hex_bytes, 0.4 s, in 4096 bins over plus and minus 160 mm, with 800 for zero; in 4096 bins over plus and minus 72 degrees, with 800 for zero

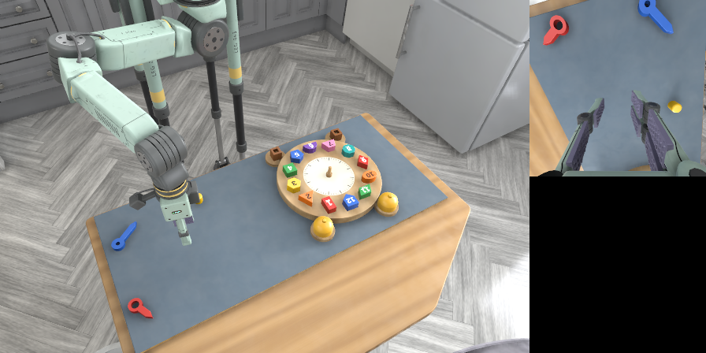R -179 740 491, 1 100 1, -25 -1 97, 43. Base. Camera 838, 0 75 66, 100 0 0

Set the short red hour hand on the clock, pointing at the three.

C1942880F7FE804B55A3E800800800
